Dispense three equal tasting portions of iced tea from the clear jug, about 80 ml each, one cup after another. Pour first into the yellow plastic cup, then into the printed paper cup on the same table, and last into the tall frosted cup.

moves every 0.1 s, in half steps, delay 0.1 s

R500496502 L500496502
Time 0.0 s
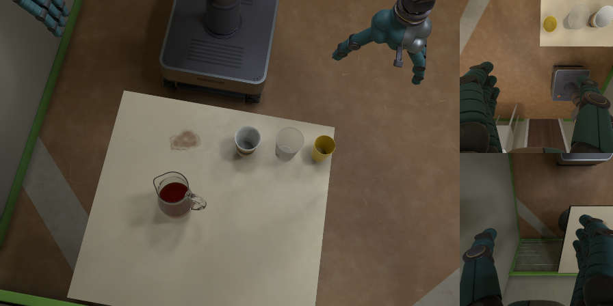C570 R356824476500600500599500483201t500381732i537616735m500616735r463616735e395688570 L622817439500600499401500517201t500620732i537383734m500383734r463383734e599682538

R500500502 L500500502
R500510502e499520492 L500510502e499518492
R501524504e499534494 L500524502e499534494
R501538504e499548494 L501538504e499548494
R500546502e499552492 L500546502e499552492
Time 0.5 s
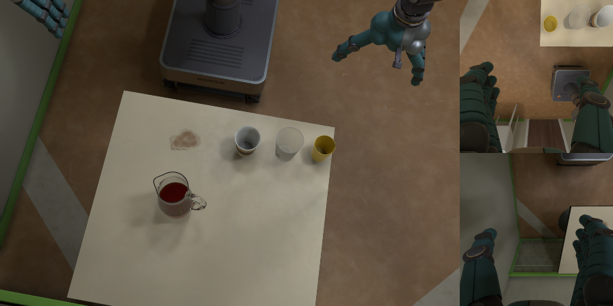C570 R357828476500600500599500483201t500381732i537616735m500616735r463616735e395693570 L622821439500600500401500517201t500620732i537383734m500383734r463383734e600687538

R500552502e496554490 L500552502e498552490
R500548502e496552490 L500546502e498550490
R500542502e499548492 L500540502e499548492
R501536504e499546494 L501538504e499546494
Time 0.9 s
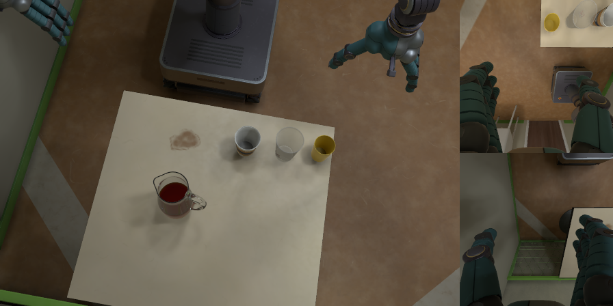C570 R356839476500600501599500483201t500381732i537616735m500616735r463616735e394703570 L622832439500600500401500517201t500620732i537383734m500383734r463383734e600696538

R501538504e499548494 L501540504e499548492
R500538502e499550494 L500540502e499548494
R500540502e499550492 L498538502e499548494
R500540502e499548492 L500538502e499548494
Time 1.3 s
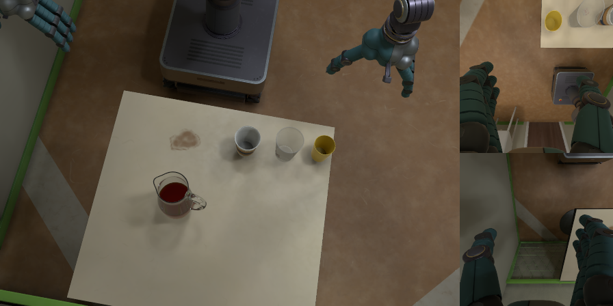C570 R357847476500600500599500483201t500381732i537616735m500616735r463616735e394712570 L622841439500600499401500517201t500620732i537383734m500383734r463383734e600705538

R500540502e499548492 L500538502e499548492
R500536502e499548494 L500538502e499548492
R500536502e499548494 L500538502e499548494
R498534502e499548494 L500534502e499546494
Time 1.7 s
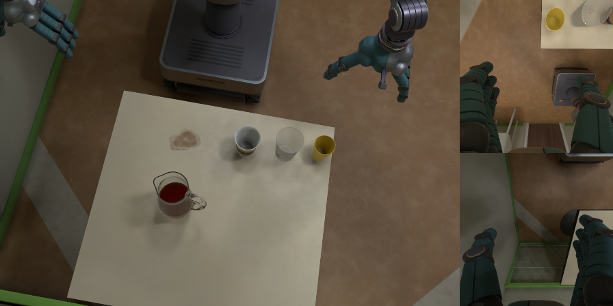C570 R357856476500600500599500483201t500381732i537616735m500616735r463616735e394720570 L622849439500600500401500517201t500620732i537383734m500383734r463383734e600714538

R500526502e501544496 L500524502e498542498
R500512502 L500510502
hold
hold
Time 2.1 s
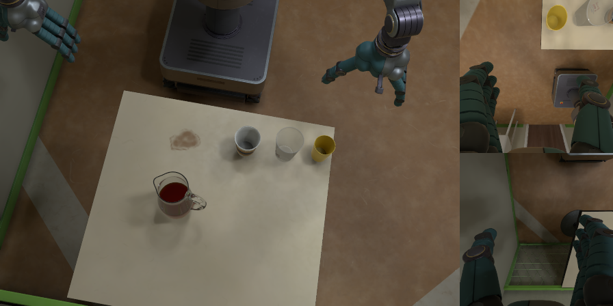C570 R357862476500600501599500483201t500381732i537616735m500616735r463616735e395726570 L622855439500600500401500517201t500620732i537383734m500383734r463383734e599719538

hold
R500500502
Lt500499500i500501500m500501500r500501500
R501496504498504500500 L499498504498500500500t500493500i500507500m500507500r500507500
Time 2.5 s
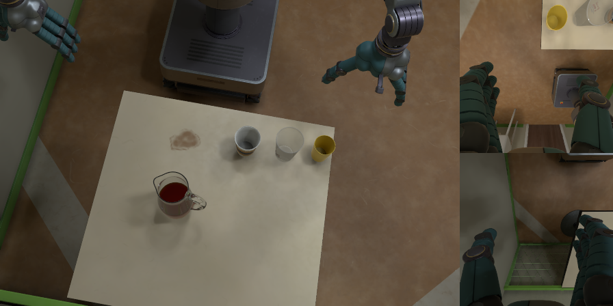C570 R356861476500600500599500483201t500381732i537616735m500616735r463616735e395725570 L622854439500600500401500517201t500620732i537383734m500383734r463383734e599719538

R501496504494510501500 L499498504494498501500t500488500i500512500m500512500r500512500
R502496502488522500500 L490498502486496502500t500489500i500512500m500512500r500512500
R508494497482534499500 L476498502478494504500t500491500i500511500m500511500r500511500
R515490491475544494500 L451500496470494503500t500493500i500511500m500511500r500511500
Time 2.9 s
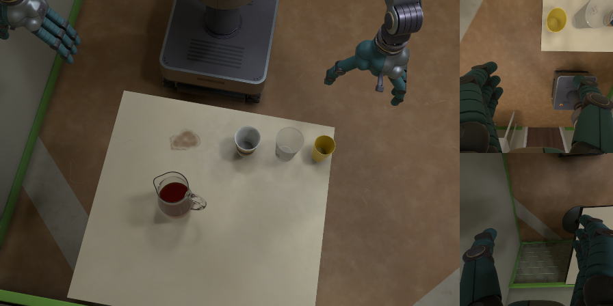C570 R357861476499600496597500475201t500381732i537616735m500616735r463616735e395723572 L621854439499600495401500515186t500609732i537395735m500395735r463395735e600717541

R520486484472550491500 L423502489466494504500t500494500i500511500m500511500r500511500
R523484478471552487500 L398506483466492504500t500494500i500511500m500511500r500511500
R529482471473550482500 L383508478468492503500t500493500i500510500m500510500r500510500
R529482469476542480500 L380508476470494503500t500492499i500504500m500504500r500504500
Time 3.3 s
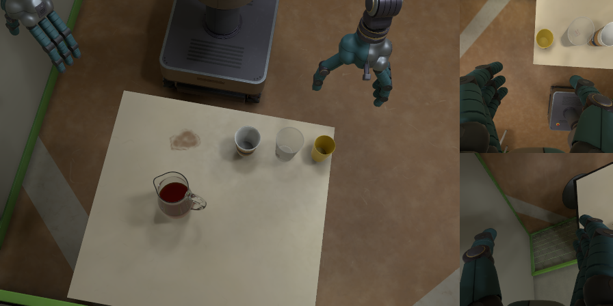C570 R360859472500598478582487444201t500381732i537616735m500616735r463616735e397717580 L607856435498596473401500510165t500601733i537408735m500408735r463408735e598710551

R527482471480534479500 L389506478474496502500t500491499i500504500m500504500r500504500
R526486473484528480500 L402506482478496502500t500491499e458494491
R523488478487522482500 L412506483482496503500t500498501i500504500m500504500r500504500e453496484
R519488481489518484500 L422506485486498502500t500502500i500500499m500500499r500500499
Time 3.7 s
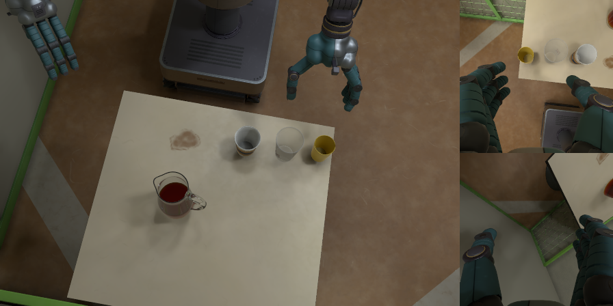C570 R367856464506592462558466426201t500381732i537616735m500616735r463616735e397715585 L582858429498589454400501505148t500590732i537414735m500414735r463414735e587706552

R517486481491516485500 L426504484486498502500t500498500i500500499m500500499r500500499
R517488483491516485500 L429506486488498500500t500489500i500504500m500504500r500504500
R519488481491516483500 L428506484486498500500t500496499i500500501m500500501r500500501
R519488481493516483500 L429506486488498500500t500499500
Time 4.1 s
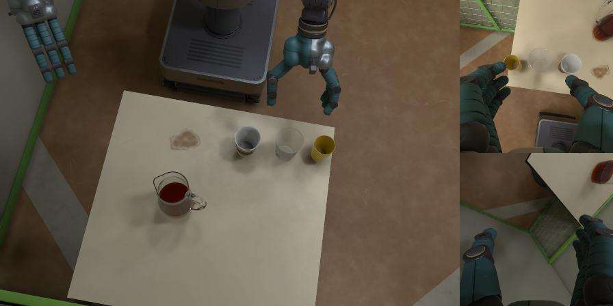C570 R370854460510589456543456421201t500381732i537616735m500616735r463616735e396716586 L566859425498584446400500504142t500587732i537416734m500416734r463416734e570705548

R521488480493516481500 L424506485486496500500i500498500m500498500r500498500
R526486475492518477500 L411506479484496499500
R527486471491522473500 L398508475481494497500e336528481
R527486469493524471500 L387508471479494497500e323540488
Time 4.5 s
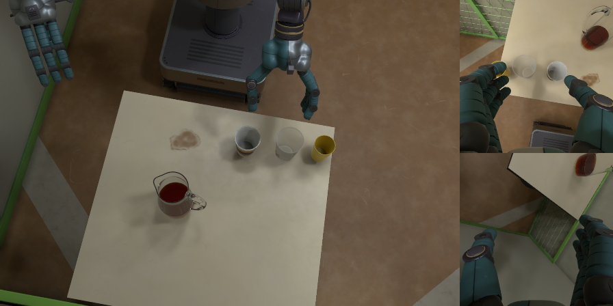C570 R375852454517584449525446419201t500381732i537616735m500616735r463616735e394717587 L548861421499578438400499501145t500588732i537415735m500415735r463415735e545707545

R531484466492524467500 L381512470477494498500e313554496
R531484466492522465500 L379512470475496498500e319564500
R533484468494520465500 L381514470475496498500e335572506
R533484466496520462500 L381514468475494498500e355576506
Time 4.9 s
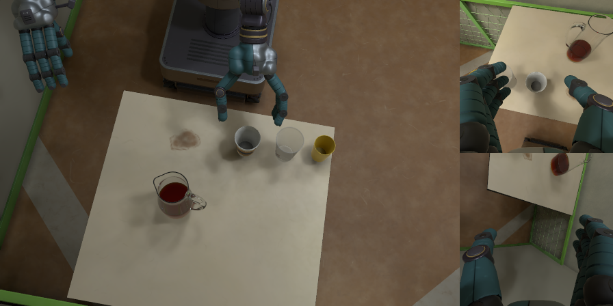C570 R381850446526577442496440420201t500381732i537616735m500616735r463616735e390721586 L524863414502568427400500497145t500588732i537415734m500415734r463415734e511718546

R533484466499522460500 L379518466475494498500e373580505
R530486464500522455500 L377518466473494496500e387584503
R530486464502520451500 L379520466473496496500e402588496
R531490466503520447500 L379522466471496497500e420588485
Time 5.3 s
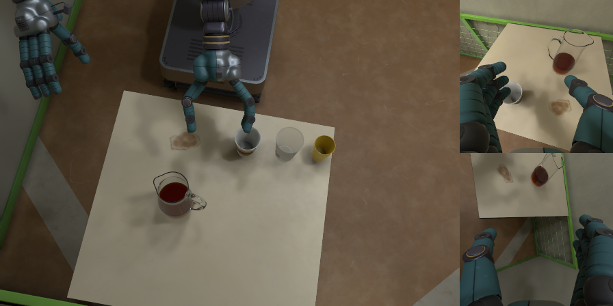C570 R387847440536569437470445422201t500381732i537616735m500616735r463616735e386725583 L502866407506557418400500493145t500588732i537415734m500415734r463415734e492729548

R529490467507518444500 L380524464471496497500e440590470
R527492469510516441500 L397526465469494497500e439600474
R524496472514514441500 L413524466469494499500e431612487
R519500481515512445500 L432522473473496498500
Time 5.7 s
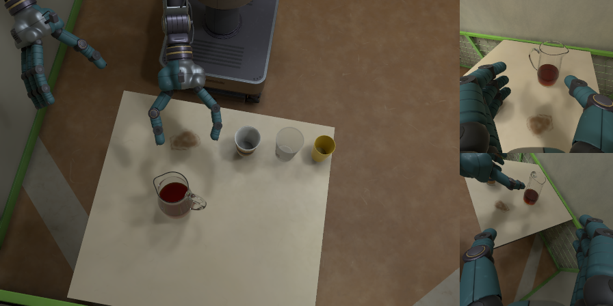C570 R394845431554554435438473426201t500381732i537616735m500616735r463616735e379738576 L475870397513536408401501487145t500588732i537415734m500415734r463415734e473753546

R512500488514510453500 L452516478475498498500
R509500494509506470500 L473514482484500499500
R508502497502502486500 L487514486
L498506490
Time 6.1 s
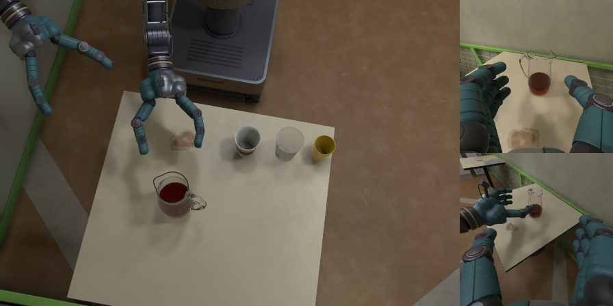C570 R396846428564543436430500429201t500381732i537616735m500616735r463616735e375746571 L466874393516523404401501483145t500588732i537415734m500415734r463415734e466767545

hold
R505494503500500500500 L502498502
L502498502500502500500
R504496501
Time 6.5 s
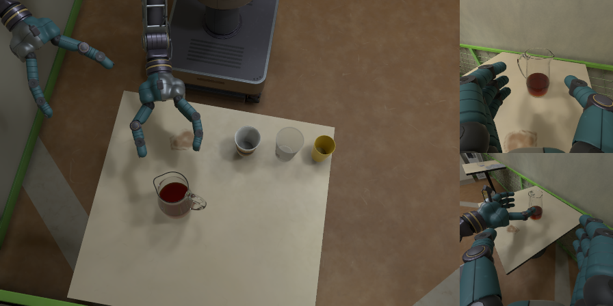C570 R396846428564542436429500429201t500381732i537616735m500616735r463616735e375746571 L466875392515523404401500485145t500588732i537415734m500415734r463415734e466767544

hold
hold
hold
R503494504 L502494502
R505492503 L505492503
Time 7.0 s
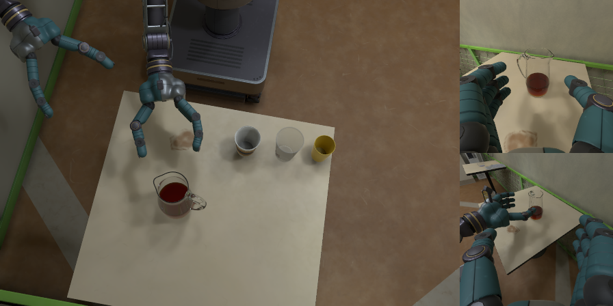C570 R396846428564542436430500429201t500381732i537616735m500616735r463616735e375746571 L466875392515523404401500485145t500588732i537415734m500415734r463415734e466768544

R505492503 L505492503
hold
hold
L502496502
L502496502t500497500i500502500m500502500r500502500
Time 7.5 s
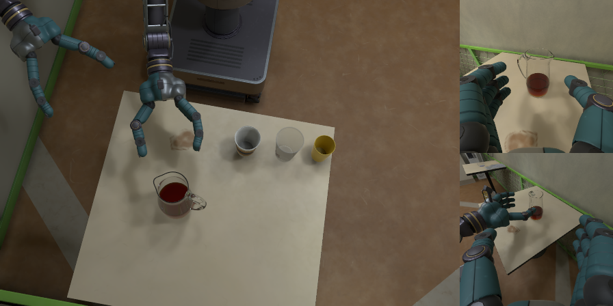C570 R396846428564542436430500429201t500381732i537616735m500616735r463616735e375746572 L466874392515523404401500485145t500588732i537415734m500415734r463415734e466767544

L503502493t500495500
L501512484498498500500t500498500
L502532467t500497500i500502500m500502500r500502500
L500548453500498500500t500493500i500504500m500504500r500504500
L505558444500498500500t500501500i500501500m500501500r500501500e508582452
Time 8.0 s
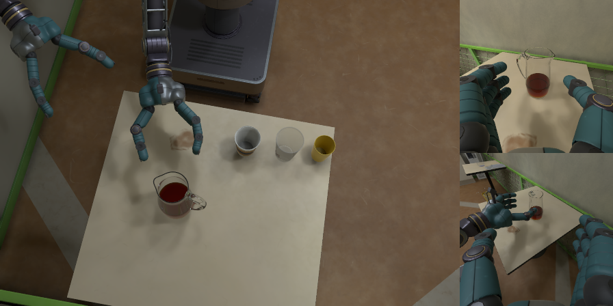C570 R396845429564542436429500429201t500381732i537616735m500616735r463616735e375746572 L466877388516522404401500484140t500585732i537417734m500417734r463417734e466772541

L504558442t500502500e510588452
L507558444500500502500e516584453
L509556444i500499500m500499500r500499500
L509552446
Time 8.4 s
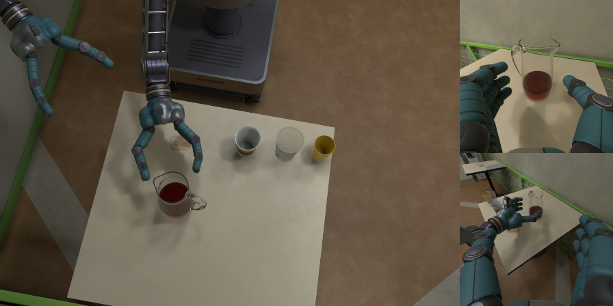C570 R396846428564542436429500429201t500381732i537616735m500616735r463616735e375745572 L466890376519522404402501481138t500585732i537418734m500418734r463418734e469788532

L512550449
L511542456
L509536460
L506524466
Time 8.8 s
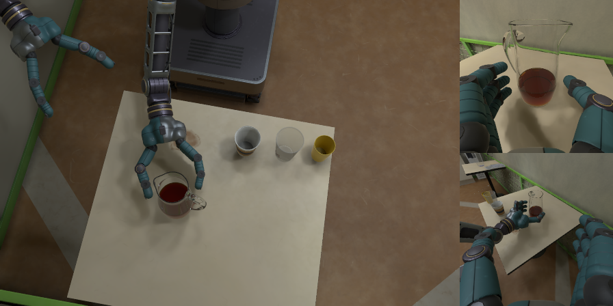C570 R396846428564542436429500429201t500381732i537616735m500616735r463616735e375745572 L469902363519523405402500480139t500585732i537418734m500418734r463418734e476805521

L506518475
L503508483
L503504491
hold
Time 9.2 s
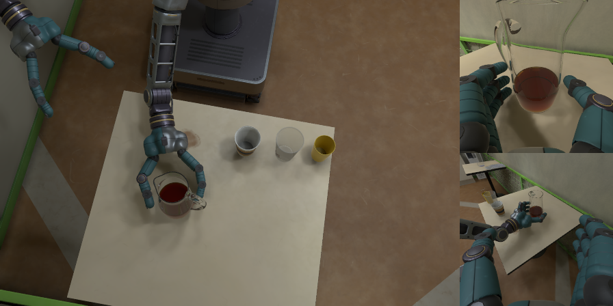C570 R396846428564542436429500429201t500381732i537616735m500616735r463616735e375745572 L469907358519523404402500481139t500585732i537418734m500418734r463418734e479810518

L502496500
hold
hold
Lt500497500i500502500m500502500r500502500
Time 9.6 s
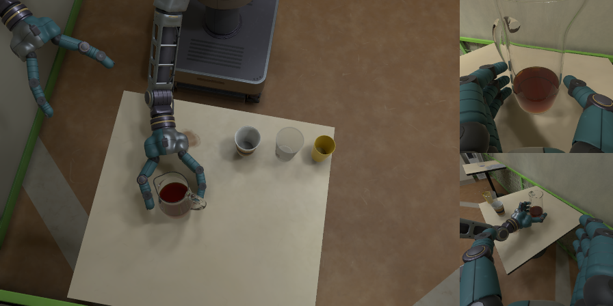C570 R396846428564542436430500429201t500381732i537616735m500616735r463616735e375746572 L469907357518523404402500482139t500585732i537418734m500418734r463418734e479810518

Lt500494500i500505500m500505500r500505500
hold
Li500505500m500505500r500505500
Li500505500m500505500r500505500
Li500505500m500505500r500505500
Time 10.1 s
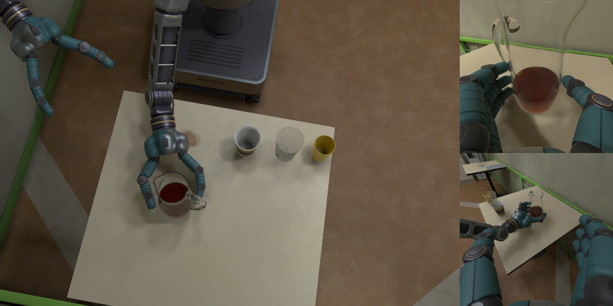C570 R396846428564542436430500429201t500381732i537616735m500616735r463616735e375746572 L469907357518523404402500482129t500580732i537423734m500423734r463423734e479810518

Lt500498500i500505500m500505500r500505500
Lt500497500i500505500m500505500r500505500
Lt500496500i500505500m500505500r500505500
Lt500495500i500505500m500505500r500505500
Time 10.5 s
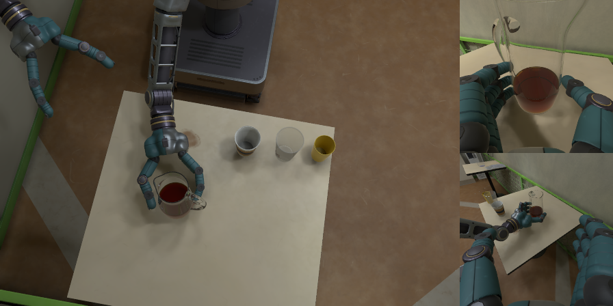C570 R396846428564542436430500429201t500381732i537616735m500616735r463616735e375746572 L469907357518523404402500482122t500579732i537429734m500429734r463429734e479810518

Li500505500m500501500r500505500
Lt500496500i500505500m500499500r500505500
Lt500496500i500505500m500499500r500505500
Lt500495500i500505500r500500501
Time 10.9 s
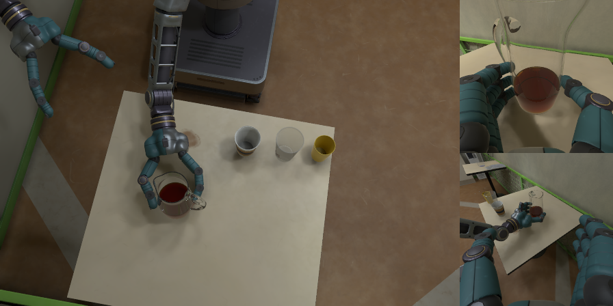C570 R396846428564542436430500429201t500381732i537616735m500616735r463616735e375746572 L469907357518523404402500482116t500574732i537435734m500429734r463434734e479810518

Lt500495500i500501500r500499500
Lt500490500i500505500m500506500r500506500
Lt500478498i500511499m500512500r500513499
Lt500467495i500519498m500518499r500520498
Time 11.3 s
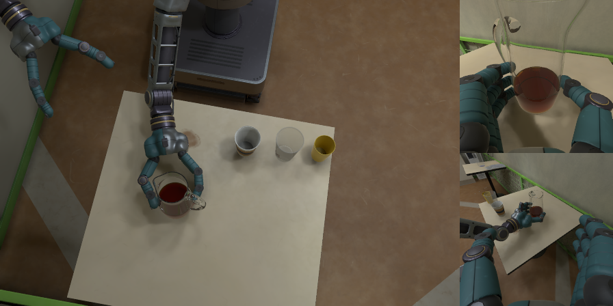C570 R396846428564542436430500429201t500381732i537616735m500616735r463616735e375746572 L469907357518523404402500482112t500571732i537435735m500430734r463434735e479810518

hold
Lt500466495i500520498m500519499r500521498
hold
L503494504
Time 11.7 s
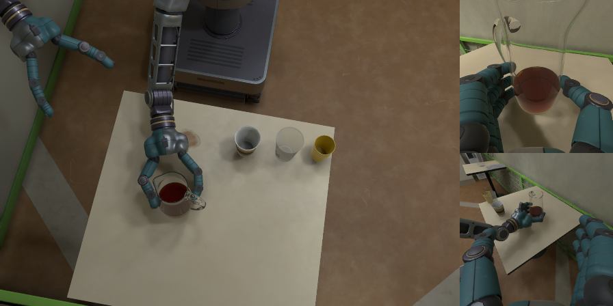C570 R396846428564542436430500429201t500381732i537616735m500616735r463616735e375746572 L469907357518523404402500482110t500570732i537437734m500432735r463435735e479810518

L503490504
L503484504
L502476502
L502468502
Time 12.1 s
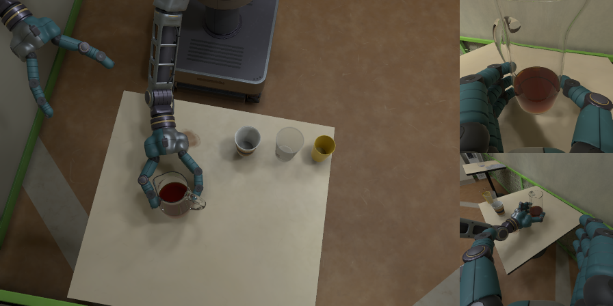C570 R396846428564542436430500429201t500381732i537616735m500616735r463616735e375745572 L469907358518524404402500482110t500570732i537437735m500432735r463435735e479809518

L502458502
L500456502
L500452502e495484505
L503458504e495486505
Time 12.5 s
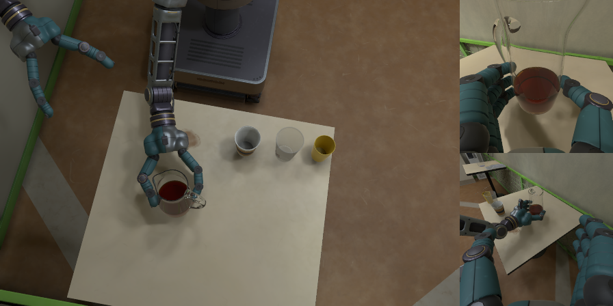C570 R396846428564542436430500429201t500381732i537616735m500616735r463616735e375745572 L469901357517523404402500482110t500570732i537437734m500432735r463435735e478805519

L503466504
L504474501498498498500
hold
hold
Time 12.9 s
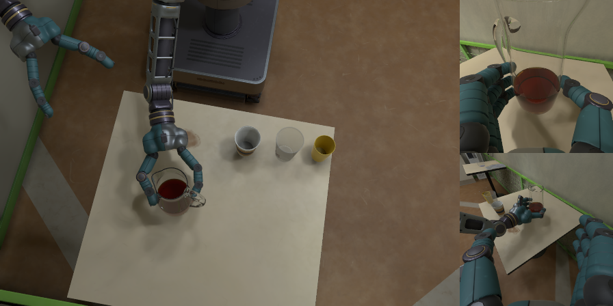C570 R396846428564542436430500429201t500381732i537616735m500616735r463616735e375745572 L469897358518523404402500481110t500570732i537437734m500432735r463435735e477801520

L503490504
hold
hold
L503488504
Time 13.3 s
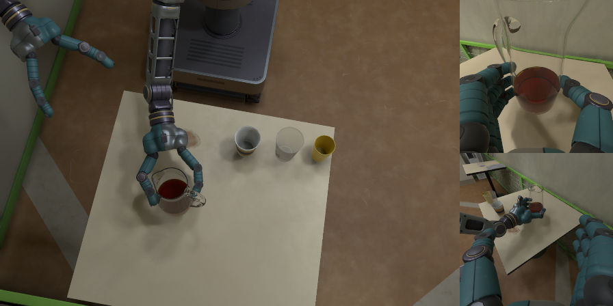C570 R396846428564542436430500429201t500381732i537616735m500616735r463616735e375745572 L469897358518523404402500481110t500570732i537437734m500432735r463435735e477801520

L501486504
hold
hold
hold
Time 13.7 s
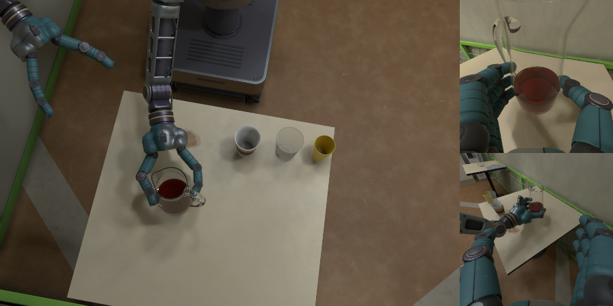C570 R396846428564542436430500429201t500381732i537616735m500616735r463616735e375745572 L469897358518523404402500481110t500570732i537437734m500432735r463435735e477801520

hold
Re498512488 L505490503e510510490
Le525498478
L503492504e537492469
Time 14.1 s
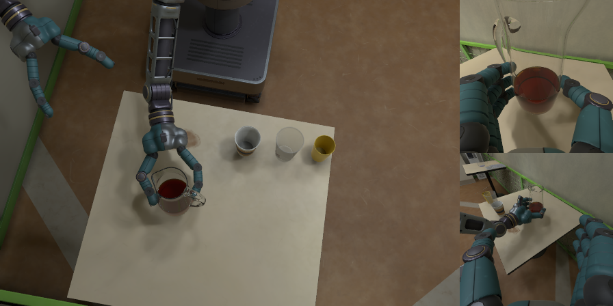C570 R396846428564542436430500429201t500381732i537616735m500616735r463616735e375745572 L469897358519522404402500481110t500570732i537437734m500432735r463435735e479800519

L501492504e543490466
Le545492466
Le547494466
L500490502e547498466
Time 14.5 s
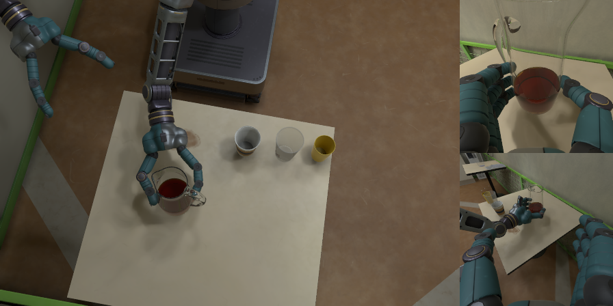C570 R396846428564542436430500429201t500381732i537616735m500616735r463616735e375745572 L469897358519522404402501481110t500570732i537437734m500432735r463435735e485798514

L500490502e547500468
Le550502469
L500490502e550506469
R503492504 L500488502e537506477
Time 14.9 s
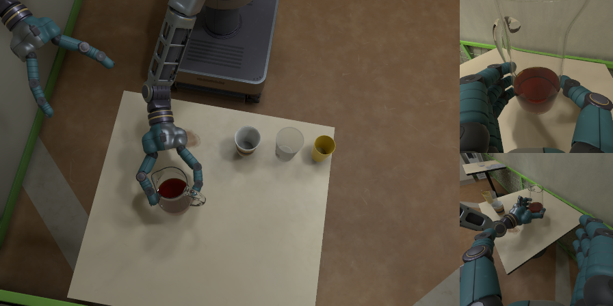C570 R396846428564542436430500429201t500381732i537616735m500616735r463616735e375745572 L470897358519523405402501480110t500570732i537437734m500432735r463435735e497796506

R505486503 L500484502498504500500e518504489
R507476505500502502500 L503476504498504498500
R513466504503502504500 L509468507497502496500
R525456504503502506500 L522460508497500494500
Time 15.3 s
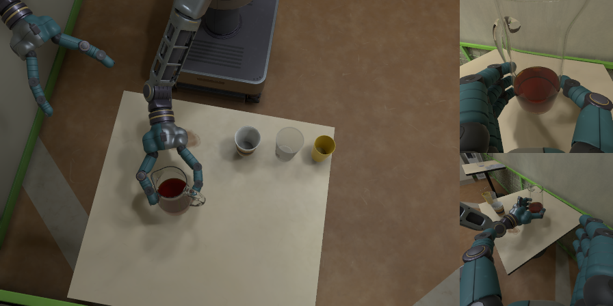C570 R397842428563543436429500430201t500381732i537616735m500616735r463616735e376742573 L470895358518521404402502482110t500570732i537437734m500432735r463435735e499794505

R539454503505504505500 L536452510496500490500
R558454504505504505500 L551448516498500488500
R570456504505504505500 L562446520498500486500
R582460504505502505500 L575444522495498485500
